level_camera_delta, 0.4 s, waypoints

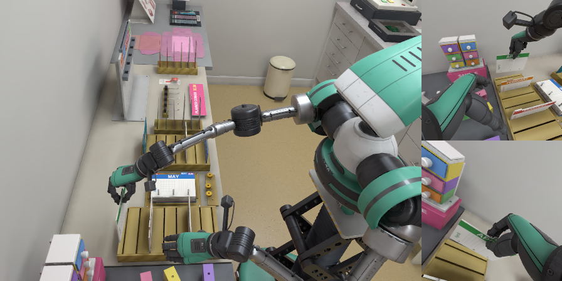R -205 841 663, -10 99 -3, -99 -10 -1, 0, tips 15 40 124, 24 53 125, 6 53 125, -10 41 58, -21 41 53. L 6 830 526, -10 83 55, 99 1 16, 96, tips 15 12 123, 21 -106 124, 4 -106 125, -13 -107 122, -28 -104 102. Base. Camera 1001, 6 65 75, 100 -9 0

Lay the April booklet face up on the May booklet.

R515453525486527483500t502516494i498491496m500493496r500501498l500501498 L500500500 B500500500
